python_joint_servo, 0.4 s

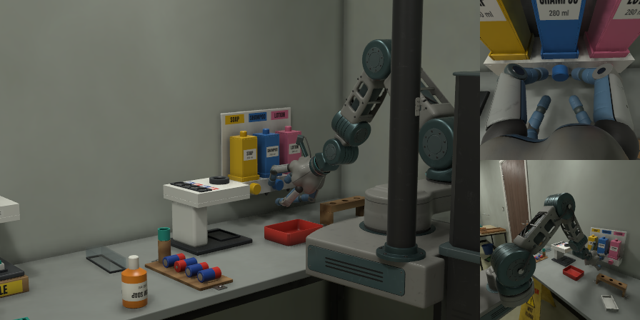R joints 99 -89 41 113 -3 -32 131, 608 -243 94, 84 -9 -53, -45 -66 -60, 63, tips 0 -42 157, 41 0 157, 0 40 158, -40 0 158. Torso joints 566. Base. Camera -803 1274 528, 71 -68 -16, -69 -72 -1
arm.servo_j([1.725, -1.556, 0.709, 1.970, -0.061, -0.551, 2.295])
arm.gripper.move(0.063)
arm.move_thumb(0.000, -0.042, 0.157)
arm.move_index(0.041, 0.000, 0.157)
arm.move_middle(0.000, 0.040, 0.158)
arm.move_ring(-0.040, 0.000, 0.158)
torso.move(0.566)
base.move(0.000, 0.000, 0.000)

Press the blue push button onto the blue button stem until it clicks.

arm.servo_j([1.744, -1.575, 0.672, 2.009, -0.061, -0.553, 2.295])
arm.move_thumb(0.000, -0.041, 0.157)
arm.move_index(0.041, 0.000, 0.158)
arm.move_middle(0.000, 0.040, 0.157)
arm.move_ring(-0.041, 0.000, 0.158)
base.move(0.000, 0.000, 0.001)
